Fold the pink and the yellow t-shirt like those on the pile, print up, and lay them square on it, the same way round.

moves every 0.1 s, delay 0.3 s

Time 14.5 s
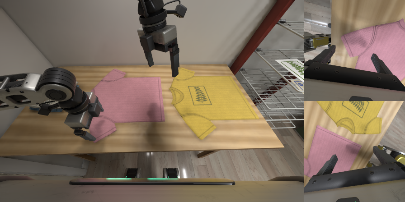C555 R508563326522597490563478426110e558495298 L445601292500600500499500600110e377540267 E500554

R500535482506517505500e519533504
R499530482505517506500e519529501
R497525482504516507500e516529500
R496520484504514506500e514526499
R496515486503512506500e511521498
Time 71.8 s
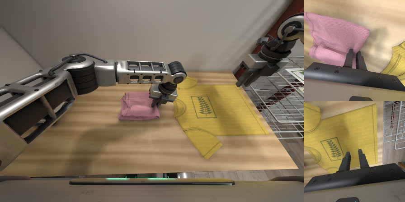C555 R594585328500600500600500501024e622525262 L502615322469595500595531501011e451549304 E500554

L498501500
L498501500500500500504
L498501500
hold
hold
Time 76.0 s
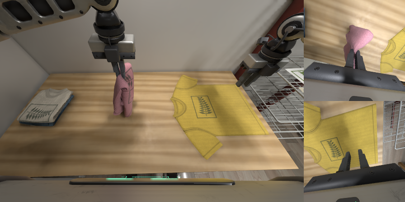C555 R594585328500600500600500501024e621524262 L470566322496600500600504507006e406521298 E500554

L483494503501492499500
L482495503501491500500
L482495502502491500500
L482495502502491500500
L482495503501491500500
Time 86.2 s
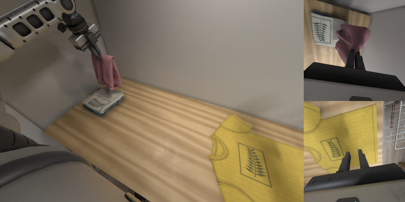C544 R630589264500600500587500451024e621528193 L445558384517594530551466579004e398530310 E530544

hold
hold
hold
hold
L503505503e502497500
L507509506501500499500
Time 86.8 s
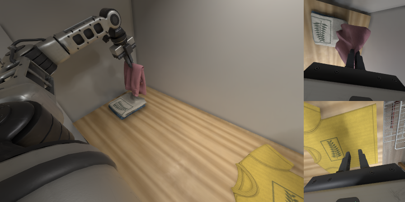C540 R635590241500600500578500437024e613530172 L472560390522594527564466569004e413531325 E540540

L508510508502500499500
L507511508
L507510508501500499500
L507511508502500498500
L507513508
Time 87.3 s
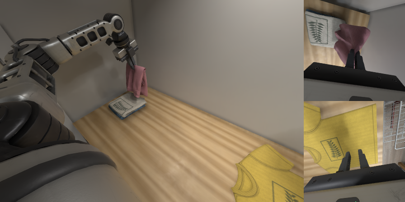C540 R635590241500600500578500437024e613530172 L474563392522593528563464569004e414531326 E540540

L507514507502500499500
L507515507502500499500
L505515506502500498500
L500512501502500498500
L495508495502500498500
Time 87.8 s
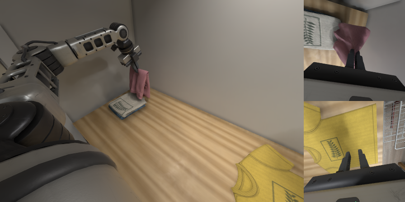C540 R635590241500600500578500437024e613530172 L478571397524592531563461567004e416532327 E540540

L493506492
L493506492502500499500
L493506491502500498500
L491504490502500498500
L490503490502500498500
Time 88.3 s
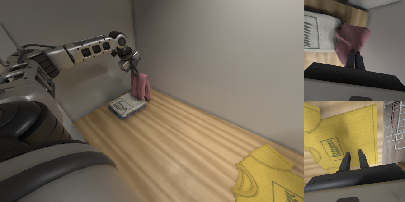C540 R635590241500600500578500437024e613530172 L477576396527590533562457566004e413533325 E540540

L490503490502500498500
L491503489503500497500
L491503489503500497500
L491503490502500498500
L491504490502500498500
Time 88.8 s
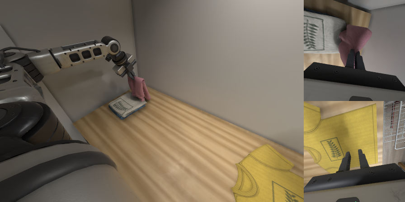C540 R635590241500600500578500437024e613530172 L472578390531587538560452564004e406534319 E540540

L490506489503500497500
L489508488505500496500
L489509488505500496500
L489509488505500496500
L489509488504500496500
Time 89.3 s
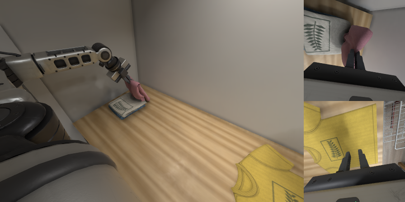C540 R635590241500600500578500437024e613530172 L467581384535583543557445561004e398533310 E540540

L490508489504500496500e489500481
L494505494
hold
hold
hold
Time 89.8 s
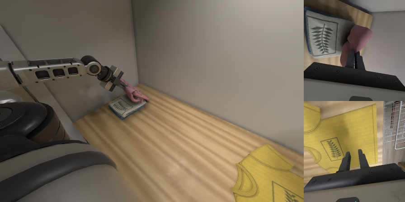C540 R635590241500600500578500437024e613530172 L461585378540577549553437556004e391532299 E540540

hold
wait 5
L497504496502500499500
L494508493503500498500
L493509492503500497500
L493509493503500497500
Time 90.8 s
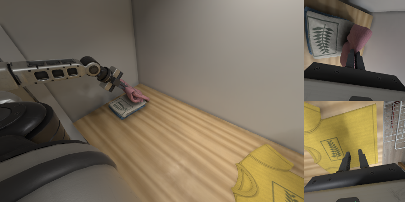C540 R635590241500600500578500437024e613530172 L461586378541576550553436556004e390532298 E540540

L493509492503500498500
L493509492503500498500
L493509492503500497500
L493509492503500497500
L493510493503500498500
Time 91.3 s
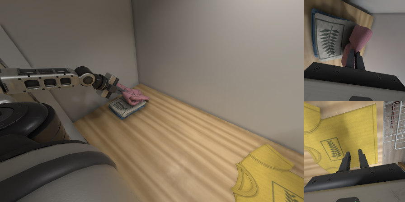C540 R635590241500600500578500437024e613530172 L457591374544572554550430552004e388531292 E540540

L494511493503500498500
L494511493503500497500
L493511493503500497500
L493511493503500498500
L494511493503500498500
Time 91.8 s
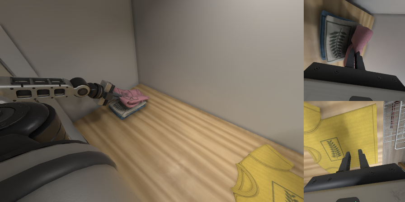C540 R635590241500600500578500437024e613530172 L453597369547566558546425547004e386530287 E540540

L494510494503499498500
L495510495502500498500
L495510495502500498500
L496510495
L497506497
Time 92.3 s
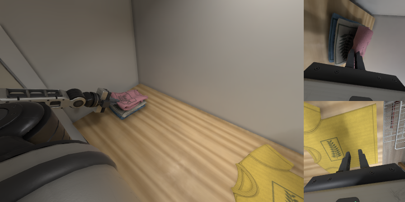C540 R635590241500600500578500437024e613530172 L450602366550561562543421543004e384533282 E540540

hold
hold
hold
hold
hold
hold
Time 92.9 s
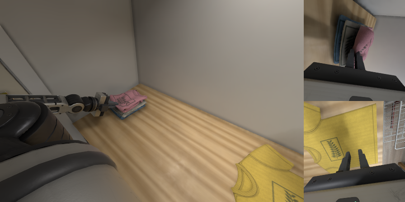C540 R635590241500600500578500437024e613530172 L448606364551559563542420542004e384535280 E540540

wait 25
L499501498
L498502496
L497502495
L497502495
L498502497
hold
hold
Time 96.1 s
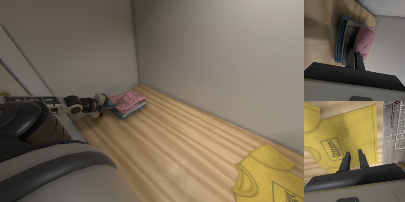C540 R635590241500600500578500437024e613530172 L447607363551559563542419542004e384535279 E540540

L500500500500500500516
hold
L500499500
hold
hold
hold
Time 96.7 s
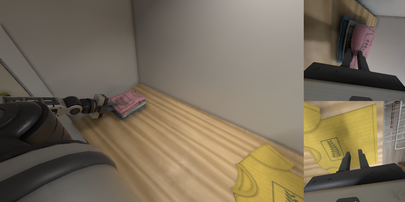C540 R635590241500600500578500437024e613530172 L447607362551559563542419542020e384535279 E540540

L499500499
L497499497
L495498495
L494498493
L493497493
L493496492
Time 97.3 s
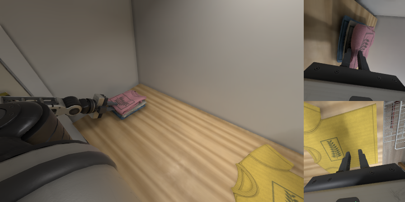C540 R635590241500600500578500437024e613530172 L446607362551559563542419542020e384534278 E540540

L492496491499500501500
L491495490498500502500
L492494491497500502500
L495492493496500503500
L498490495495500504500
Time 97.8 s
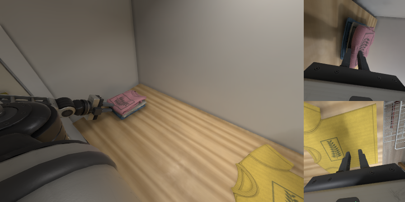C540 R635590241500600500578500437024e613530172 L443605357550560562542420543020e384527276 E540540

L499488496495500504500
L499488496494500505500
L499488496494500505500
L500488496494500505500
L504488498493500505500
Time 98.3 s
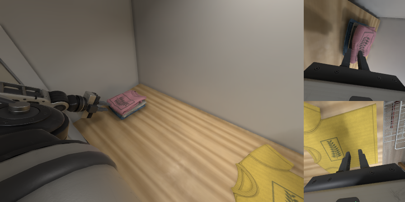C540 R635590241500600500578500437024e613530172 L440600354547567558546426548020e387512278 E540540

L507489500492500506500
L508490501492500506500
L508489501493500506500
L508489501493500506500
L508490500492501506500
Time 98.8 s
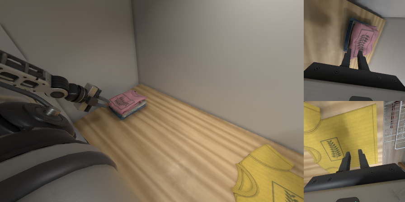C540 R635590241500600500578500437024e613530172 L441593352538579548554439558020e401491289 E540540

L507493500493501505500e539483512
L506495500495500503500e511494499
L503494499496500502500e499497494
L503494500496500503500e496498494
L504494501496500503500e494499494
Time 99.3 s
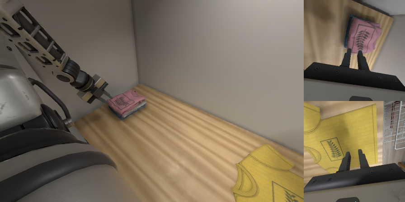C540 R635591241500600500578500437024e613530172 L446588353529589536561454565020e427475300 E540540

L504494501496499503500e495500495
L504494501496499503500e495500495
L502495501497500503500e496500497
Le498500499
L500499500
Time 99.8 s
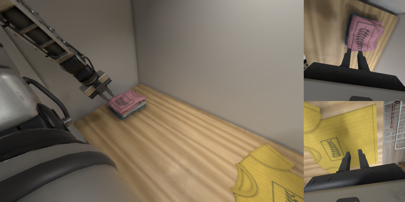C540 R635590241500600500578500437024e613530172 L448584353525593529563462568020e426474297 E540540

hold
hold
E495501
E475504
E443510
E410517
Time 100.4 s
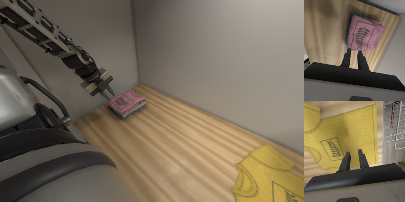C540 R635591241500600500578500437024e613530173 L449583353522594527564466569020e425474296 E540540

E385522
E376524
E384522
E408517
E443510
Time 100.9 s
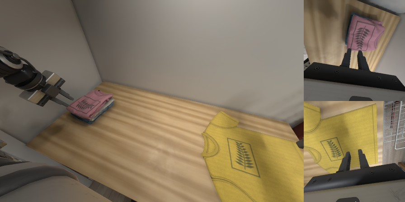C545 R618589294500600500596500472024e625528222 L404581325510594533532466588020e404472263 E517544

hold
hold
hold
hold
hold
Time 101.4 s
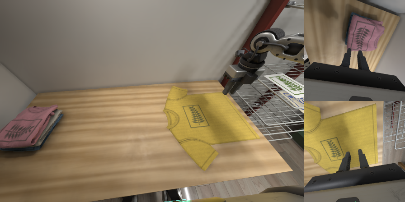C549 R584587336500600500599500511024e618526272 L374580282497594534496466594020e398471226 E495549

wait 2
Le497502496
Le495504492
Le494505490
Le495506490
Le494506490
Le494507489
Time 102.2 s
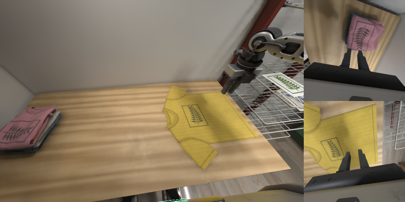C549 R583587336500600500599500512024e618526273 L374580282497594534496466594020e396471223 E494549

Le493508488
Le493509488
Le492509487
Le492511486
Le492513486
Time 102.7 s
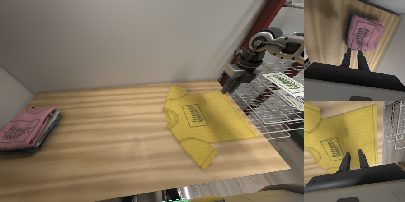C549 R583587336500600500599500512024e618526273 L373580282496594534496466594020e393475217 E494549

Le491514485
Le490516485
Le490518484
Le491520484
Le491521485
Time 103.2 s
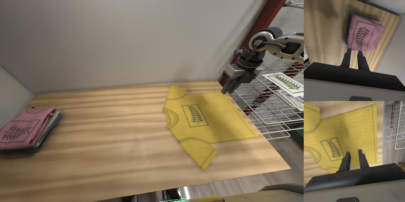C549 R583587336500600500599500512024e618526273 L373580282496594534496466594020e388481209 E494549

Le491522486
Le491523487
Le492524487
Le493524489
Le493525490
